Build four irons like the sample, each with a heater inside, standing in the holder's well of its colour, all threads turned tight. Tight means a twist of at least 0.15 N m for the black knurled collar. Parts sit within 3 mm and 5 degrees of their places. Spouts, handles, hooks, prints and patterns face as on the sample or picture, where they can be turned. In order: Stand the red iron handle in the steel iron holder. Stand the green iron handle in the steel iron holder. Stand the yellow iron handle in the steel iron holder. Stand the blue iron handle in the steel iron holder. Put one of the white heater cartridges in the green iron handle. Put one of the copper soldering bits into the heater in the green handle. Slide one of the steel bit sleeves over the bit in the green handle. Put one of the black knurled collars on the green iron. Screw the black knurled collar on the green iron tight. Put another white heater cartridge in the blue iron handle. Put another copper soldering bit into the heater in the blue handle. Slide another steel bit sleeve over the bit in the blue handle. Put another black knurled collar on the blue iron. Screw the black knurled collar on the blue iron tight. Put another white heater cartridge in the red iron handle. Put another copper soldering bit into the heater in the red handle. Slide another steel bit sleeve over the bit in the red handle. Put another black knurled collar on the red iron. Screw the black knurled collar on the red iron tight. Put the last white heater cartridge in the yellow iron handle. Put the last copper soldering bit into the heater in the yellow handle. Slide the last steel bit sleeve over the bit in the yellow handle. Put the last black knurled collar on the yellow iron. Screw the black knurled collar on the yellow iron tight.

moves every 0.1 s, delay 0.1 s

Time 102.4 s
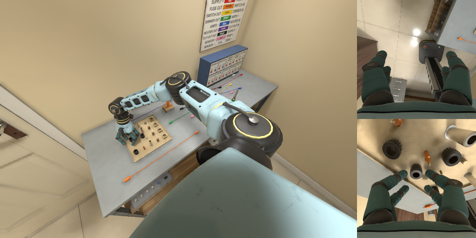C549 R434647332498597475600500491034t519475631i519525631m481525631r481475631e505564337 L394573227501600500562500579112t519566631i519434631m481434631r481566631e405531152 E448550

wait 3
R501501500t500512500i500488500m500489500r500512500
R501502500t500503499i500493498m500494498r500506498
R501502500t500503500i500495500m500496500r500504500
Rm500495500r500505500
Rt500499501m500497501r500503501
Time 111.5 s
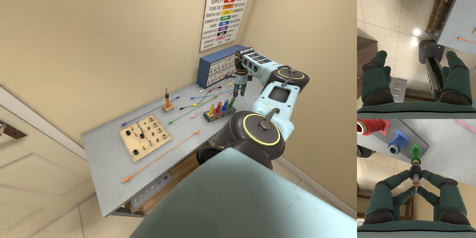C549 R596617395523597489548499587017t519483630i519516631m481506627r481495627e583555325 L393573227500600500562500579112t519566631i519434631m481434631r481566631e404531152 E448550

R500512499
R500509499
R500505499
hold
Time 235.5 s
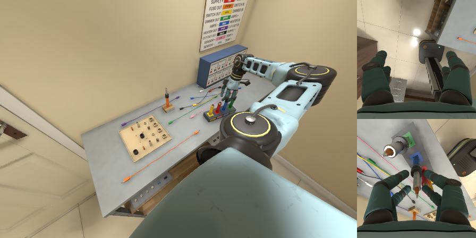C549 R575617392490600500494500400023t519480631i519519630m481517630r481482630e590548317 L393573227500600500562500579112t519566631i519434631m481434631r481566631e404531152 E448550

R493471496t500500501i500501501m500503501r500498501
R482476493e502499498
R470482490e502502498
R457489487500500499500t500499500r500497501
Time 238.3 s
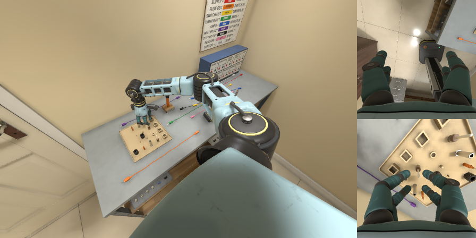C549 R452638357501600500491500400023t519481631i519520631m481519631r481480631e525569342 L394573227500600500562500579112t519566631i519434631m481434631r481566631e405531152 E448550

R499524500
R501517500
R501511500
hold
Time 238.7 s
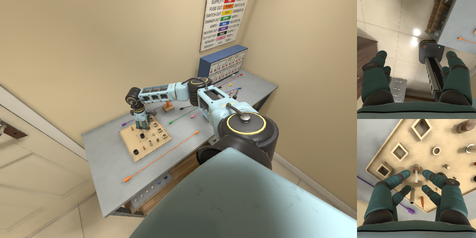C549 R451646357500600500491500400023t519481631i519520631m481519631r481480631e523572341 L394573227500600500562500579112t519566631i519434631m481434631r481566631e405531152 E448550

R501502500
hold
hold
R501499499
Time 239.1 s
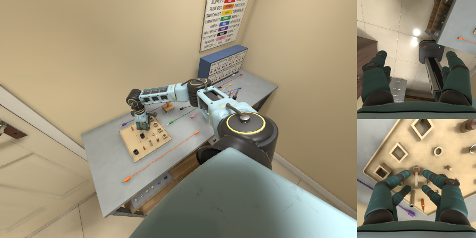C549 R451647357500600500491500400023t519481631i519520631m481519631r481480631e523572341 L394573227501600500562500579112t519566631i519434631m481434631r481566631e405531152 E448550

R501499499
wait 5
R502500500
hold
hold
R501499500
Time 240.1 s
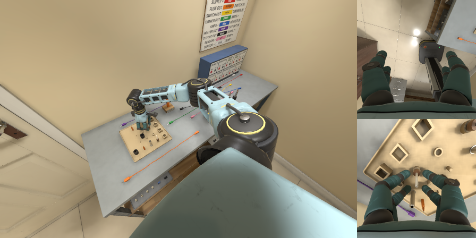C549 R451647357500600500491500400023t519481631i519520631m481519631r481480631e524572341 L394573227501600500562500579112t519566631i519434631m481434631r481566631e405531152 E448550

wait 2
R501500499t500505500i500495500m500495500r500505500
R501501499
Rt500505500i500495500m500494500r500505500
Rt500505500i500495500m500494500r500505500
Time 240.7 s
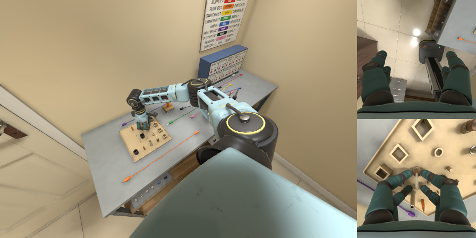C549 R451648357500600500491500400014t519485631i519515631m481515631r481485631e524572341 L394573227501600500562500579112t519566631i519434631m481434631r481566631e405531152 E448550

R501500499t500505500i500495500m500495500r500505500
R501499499t500505498i500492497m500492497r500508497
R501496499t500514492i500476487m500478488r500522488
R501492500t500522487i500465477m500469478r500531479
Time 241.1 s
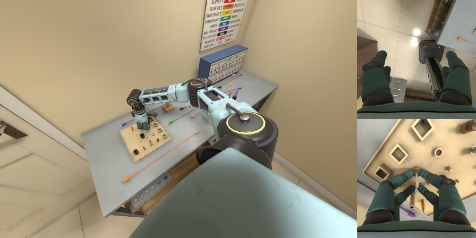C549 R451647357500600500491500400008t519488631i519513631m481506629r481493629e524572341 L394573227501600500562500579112t519566631i519434631m481434631r481566631e405531152 E448550

R501483500t500520489i500469481m500476484r500524484
R503476500t500522488i500466477m500473481r500527481
R511471502t500523486i500463474m500471478r500529478
R521470505500502500500t500524486i500463473
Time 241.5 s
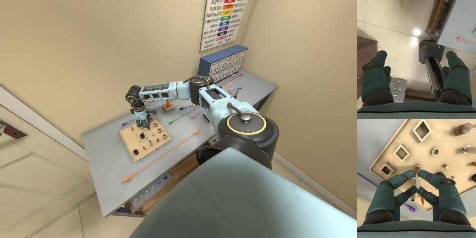C549 R453640357500600500492500400007t519489629i519512631m481504628r481495628e526569342 L394573227501600500562500579112t519566631i519434631m481434631r481566631e405531152 E448550

R534471509499503500500
R545473512499504499500i500462472m500470477r500530477
R554475515499504499500
R558478516500505499500
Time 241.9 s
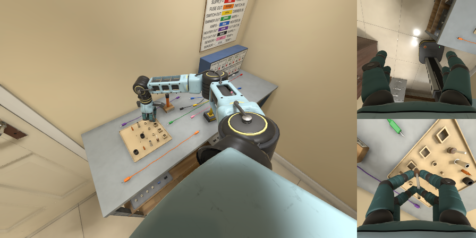C549 R467630362500600500487500401007t519489629i519512631m481504628r481495628e541564344 L394573227501600500562500579112t519566631i519434631m481434631r481566631e405531152 E448550

R561481516500505500500
R561483516500505500500
R562485516499505499500
R562486516499505499500
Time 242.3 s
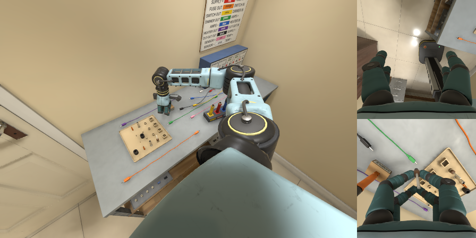C549 R488623368500600500481500402007t519489629i519512631m481504628r481495628e560558340 L394573227501600500562500579112t519566631i519434631m481434631r481566631e405531152 E448550

R562487517499505499500
R562488517500505499500
R562489516500505499500
R562489516500505499500
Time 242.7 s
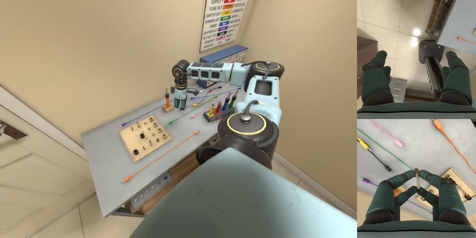C549 R511619374500600500475500403007t519489629i519512631m481504628r481495628e574552333 L394573227501600500562500579112t519566631i519434631m481434631r481566631e404531152 E448550

R562490516500505499500e529491478
R561491516500505499500
R561493516500505499500
R561494516500505499500
